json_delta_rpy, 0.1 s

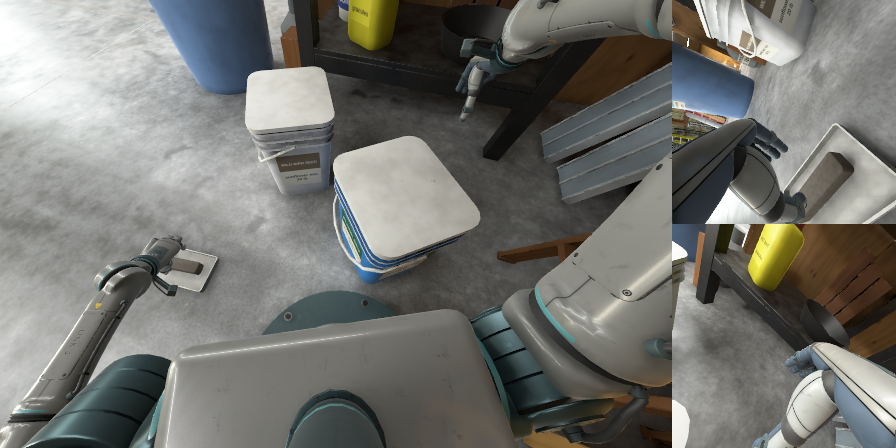R 606 -394 448, 0 1 -100, 94 -33 0, 93, tips 15 -10 122, 21 103 119, 4 105 123, -13 105 119, -28 101 98. L 419 467 121, 16 40 -90, -94 35 -1, 59, tips 15 -11 122, 21 -85 123, 4 -84 123, -13 -85 120, -27 -86 105. Camera 114 -8 798, 47 -6 -88, -13 -99 0

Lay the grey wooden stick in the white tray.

{"left": {"position": {"x": 0.0, "y": -0.6, "z": 10.7}, "grip": 0.67}}
